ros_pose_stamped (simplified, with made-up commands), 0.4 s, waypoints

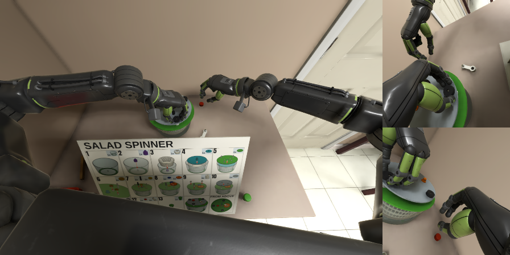R 525 13 149, 19 39 -90, 40 80 44, 15, tips 15 32 125, 24 62 126, 6 62 125, -10 40 66, -21 39 60. L 406 115 141, 1 1 -100, -63 78 0, 25, tips 15 -28 125, 23 -66 125, 6 -69 126, -10 -40 66, -21 -39 59. Base. Head 9 56. Camera 93 11 563, 55 8 -83, 15 -99 0
right_pose: {position: {x: 0.5252, y: 0.0127, z: 0.1489}, orientation: {x: 0.224, y: 0.948, z: 0.218, w: 0.048}}
right_gripper: {position: 0.0149}
right_thumb: {thumb_x: 0.0147, thumb_y: 0.0318, thumb_z: 0.1246}
right_index: {index_x: 0.0239, index_y: 0.0619, index_z: 0.1256}
right_middle: {middle_x: 0.0062, middle_y: 0.0616, middle_z: 0.1252}
right_ring: {ring_x: -0.0098, ring_y: 0.0400, ring_z: 0.0659}
right_little: {little_x: -0.0214, little_y: 0.0392, little_z: 0.0599}
left_pose: {position: {x: 0.4062, y: 0.1149, z: 0.1412}, orientation: {x: -0.333, y: 0.943, z: 0.002, w: 0.006}}
left_gripper: {position: 0.0246}
left_thumb: {thumb_x: 0.0150, thumb_y: -0.0277, thumb_z: 0.1245}
left_index: {index_x: 0.0234, index_y: -0.0658, index_z: 0.1252}
left_middle: {middle_x: 0.0061, middle_y: -0.0688, middle_z: 0.1255}
left_ring: {ring_x: -0.0100, ring_y: -0.0399, ring_z: 0.0656}
left_little: {little_x: -0.0211, little_y: -0.0386, little_z: 0.0591}
base: {forward: 0.0000, left: 0.0000, turn_left: 0.000}
head: {pan: 0.150, tilt: 0.978}

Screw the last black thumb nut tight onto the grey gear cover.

right_pose: {position: {x: 0.5251, y: 0.0127, z: 0.1490}, orientation: {x: 0.225, y: 0.948, z: 0.218, w: 0.048}}
right_gripper: {position: 0.0153}
right_thumb: {thumb_x: 0.0146, thumb_y: 0.0313, thumb_z: 0.1243}
right_index: {index_x: 0.0232, index_y: 0.0618, index_z: 0.1257}
right_middle: {middle_x: 0.0062, middle_y: 0.0618, middle_z: 0.1253}
right_ring: {ring_x: -0.0098, ring_y: 0.0400, ring_z: 0.0657}
right_little: {little_x: -0.0208, little_y: 0.0389, little_z: 0.0596}
left_pose: {position: {x: 0.4073, y: 0.1149, z: 0.1414}, orientation: {x: -0.333, y: 0.943, z: 0.001, w: 0.006}}
left_gripper: {position: 0.0051}
left_thumb: {thumb_x: 0.0160, thumb_y: -0.0410, thumb_z: 0.1207}
left_index: {index_x: 0.0227, index_y: -0.0597, index_z: 0.1235}
left_middle: {middle_x: 0.0061, middle_y: -0.0626, middle_z: 0.1234}
left_ring: {ring_x: -0.0100, ring_y: -0.0404, ring_z: 0.0631}
left_little: {little_x: -0.0206, little_y: -0.0391, little_z: 0.0571}
base: {forward: 0.0001, left: 0.0000, turn_left: 0.000}
